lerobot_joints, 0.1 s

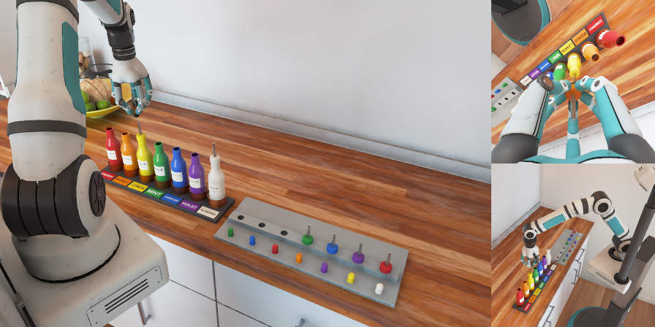R joints -51 31 89 0 59 33, 427 457 270, 0 0 -100, 95 32 0, 21, tips 0 -18 146, 17 -5 146, 11 15 146, -11 15 146, -18 -6 146. Torso joints 861. Base. Camera -40 -514 774, 56 60 -57, 73 -69 -1
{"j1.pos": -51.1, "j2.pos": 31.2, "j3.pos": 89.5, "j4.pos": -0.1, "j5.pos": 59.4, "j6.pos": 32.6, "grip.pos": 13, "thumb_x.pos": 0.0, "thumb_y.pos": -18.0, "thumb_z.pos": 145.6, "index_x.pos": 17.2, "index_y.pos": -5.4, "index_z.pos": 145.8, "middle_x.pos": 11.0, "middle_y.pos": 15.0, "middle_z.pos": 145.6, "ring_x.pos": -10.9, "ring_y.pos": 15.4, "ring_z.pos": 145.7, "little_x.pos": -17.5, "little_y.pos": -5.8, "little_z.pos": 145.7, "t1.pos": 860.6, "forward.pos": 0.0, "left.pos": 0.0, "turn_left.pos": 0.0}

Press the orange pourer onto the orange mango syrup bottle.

{"j1.pos": -54.1, "j2.pos": 36.8, "j3.pos": 84.6, "j4.pos": 0.1, "j5.pos": 58.5, "j6.pos": 35.5, "grip.pos": 4, "thumb_x.pos": 0.0, "thumb_y.pos": 0.0, "thumb_z.pos": 134.7, "index_x.pos": -8.8, "index_y.pos": 3.3, "index_z.pos": 127.7, "middle_x.pos": -5.0, "middle_y.pos": -6.0, "middle_z.pos": 128.6, "ring_x.pos": 5.0, "ring_y.pos": -6.7, "ring_z.pos": 127.7, "little_x.pos": 8.4, "little_y.pos": 2.4, "little_z.pos": 127.7, "t1.pos": 860.5, "forward.pos": 0.0, "left.pos": -0.1, "turn_left.pos": 0.0}
